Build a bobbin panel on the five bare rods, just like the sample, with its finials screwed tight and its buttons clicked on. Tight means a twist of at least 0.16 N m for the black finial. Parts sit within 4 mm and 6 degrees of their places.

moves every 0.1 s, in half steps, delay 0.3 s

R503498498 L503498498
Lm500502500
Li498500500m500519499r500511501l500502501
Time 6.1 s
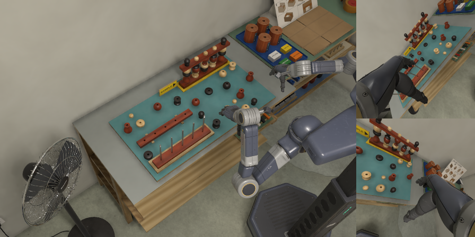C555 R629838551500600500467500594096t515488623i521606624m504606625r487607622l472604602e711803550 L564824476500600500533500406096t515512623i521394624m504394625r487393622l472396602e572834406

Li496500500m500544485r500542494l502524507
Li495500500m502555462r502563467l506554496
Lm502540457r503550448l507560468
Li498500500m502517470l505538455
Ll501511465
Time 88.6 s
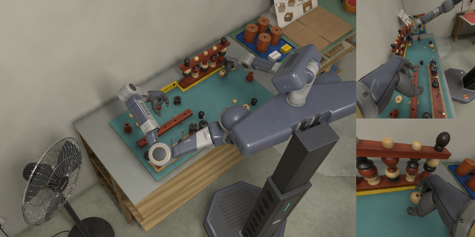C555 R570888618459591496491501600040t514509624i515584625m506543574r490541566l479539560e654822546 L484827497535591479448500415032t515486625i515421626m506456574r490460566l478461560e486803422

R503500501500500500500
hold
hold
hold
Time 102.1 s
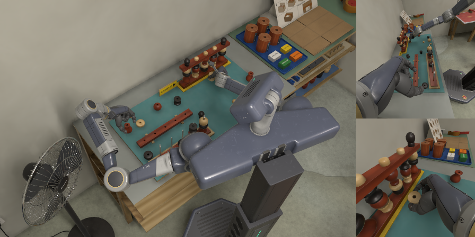C555 R550884602452577543567500574023t515520624i515571626m506545563r490543556l478542551e611831506 L445817464535591479447501415032t515486625i515421626m506456574r490460566l478461560e444796390

hold
hold
L496500493
hold
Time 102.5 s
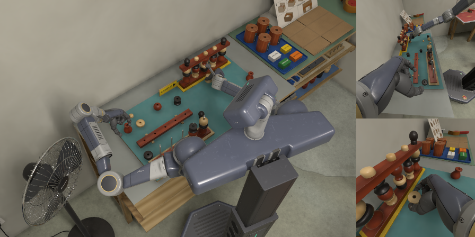C555 R549885601452577543567500574023t515520624i515571626m506545563r490543556l478542551e610831505 L445816464534591478447500415032t515486625i515421626m506456574r490460566l478461560e442796389

hold
hold
hold
hold
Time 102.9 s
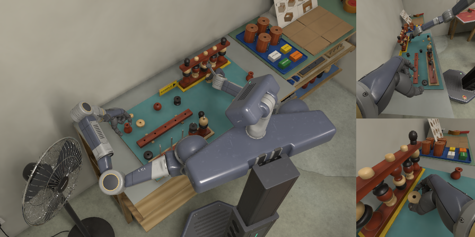C555 R548884601452577543567500574023t515520624i515571626m506545563r490543556l478542551e610831505 L443817463535591479447500415032t515486625i515421626m506456574r490460566l478461560e442796389

R492490477500498500500
R479480449500494500500
R473474427500492500500t502513498r500501500
R467468414500492500500
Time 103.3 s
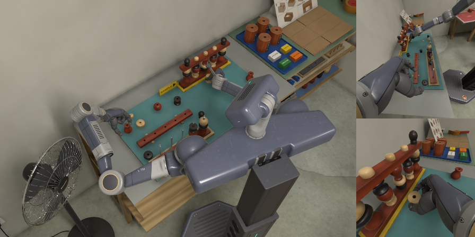C555 R548884599452577542566500575023t515520624i515571626m506545563r490543556l478542551e611832504 L444817464535591478447500415032t515486625i515421626m506456574r490460566l478461560e442796389

R463466409500490500500e517522478
R462466408500490500500e513518480
R462466408500490500500e504516481
R460466407500490500500e498514482
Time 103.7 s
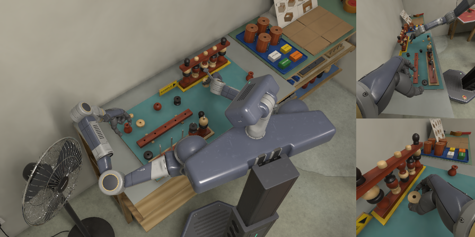C555 R540877581449577539561500579023t515520625i515571626m506545563r490543556l478542550e616838498 L444817463535591479447500415032t515486625i515421626m506456574r490460566l478461560e442796389

R460466407500490500500e495514484
R462466408500490500500e490512488
R462468408498490501500e486508490
R461466409498490501500e480504494
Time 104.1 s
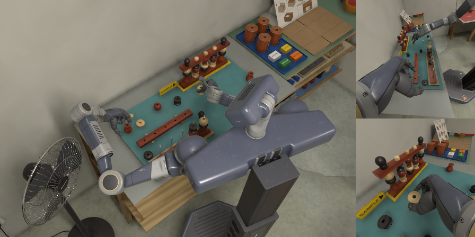C555 R532870563447577536556500583023t516520625i515571626m506545563r490543556l478542550e617841494 L444817463535591479447500415032t515486625i515421626m506456574r490460566l478461560e442796389

R461466409500490500500e475504497
R462466408500490500500e469502501
R462466408500490500500e463498502
R461464409500490500500e457496504
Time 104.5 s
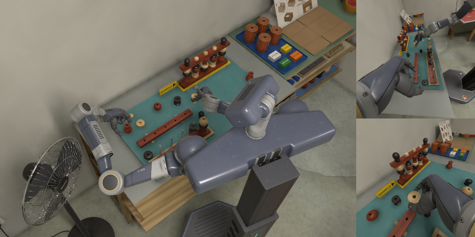C555 R523863542444577532550500587023t516520625i515571626m506545563r490543556l478542550e613843492 L444817463535591479447500415032t515486625i515421626m506456574r490460566l478461560e442796389

R461464409500490500500e452494502
R462466408500490500500e447490503
R462466408500490500500e442488502
R462466408500490500500e435486499
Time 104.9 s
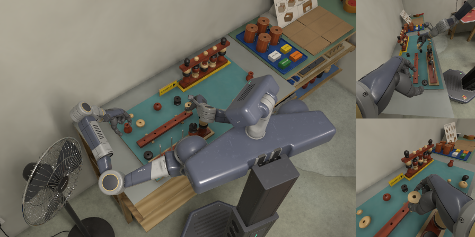C555 R514855522442577528543500590023t516520625i515571626m506545563r490543556l478542550e603842492 L444817463535591479447500415032t515486625i515421626m506456574r490460566l478461560e442796389

R462468408498490501500e432484494
R461468409498490501500e430482488
R463474412500490500500e432482482
R466482417501490502500e438482478
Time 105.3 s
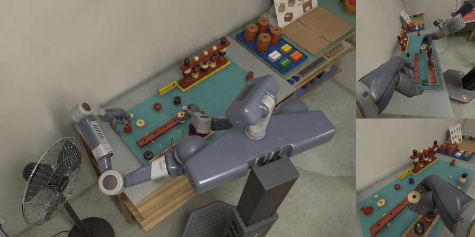C555 R505848501440577523536500593023t516520625i515571626m506545563r490543556l478542550e589839491 L444817463535591478447500415032t515486625i515421626m506456574r490460566l478461560e442796389

R476494437501494502500
R487506461500496500500
R495512482
R501512494
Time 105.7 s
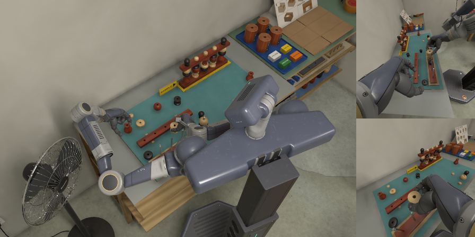C555 R496843482438576519530500596023t516520625i515571626m506545563r490543556l478542550e576836487 L444817463535591479447500415032t515486625i515421626m506456574r490460566l478461560e442796390

hold
R503502501
Rt500513497
hold
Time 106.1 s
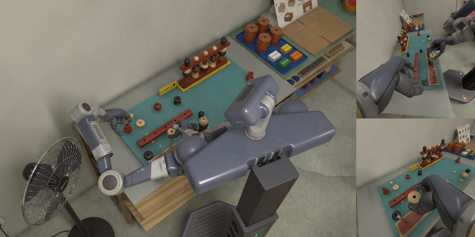C555 R495846478439577518529500596023t516520625i515571626m506545563r490543556l478542550e575836485 L444817463535591479447500415032t515486625i515421626m506456574r490460566l478461560e442796390

hold
hold
R502508499
R502518499499500498500
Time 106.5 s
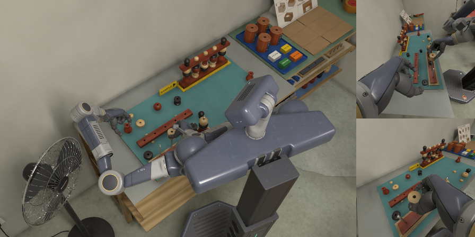C555 R495846479439577518529500596023t515520624i515571626m506545563r490543556l478542550e576837485 L444817463535591479447500415032t515486625i515421626m506456574r490460566l478461560e442796390

R503520501
R503520501
R502528499
R503540498
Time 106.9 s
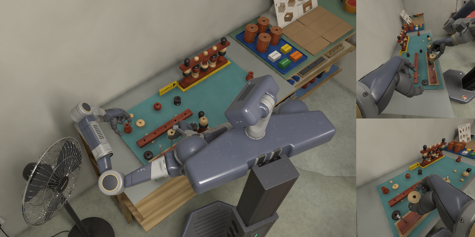C555 R495849479439577518529500596023t515520624i515571626m506545563r490543556l478542550e577838485 L444817463535591479447500415032t515486625i515421626m506456574r490460566l478461560e442796390

R504558500e520514494
R504576500e523516492
R502584499e523520488
R502584499e521520484
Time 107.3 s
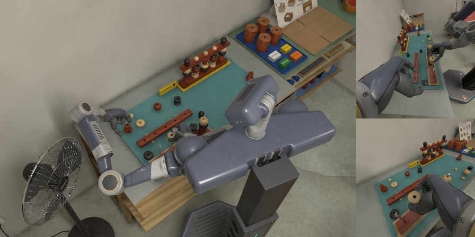C555 R495859479439577518529500596023t515520624i515571626m506545563r490543556l478542550e580841483 L444817463535591479447500415032t515486625i515421626m506456574r490460566l478461560e442796390

R504580500e517516486
R504572500e513510487
R503552498e505506490
R503534498t500510499i501490498
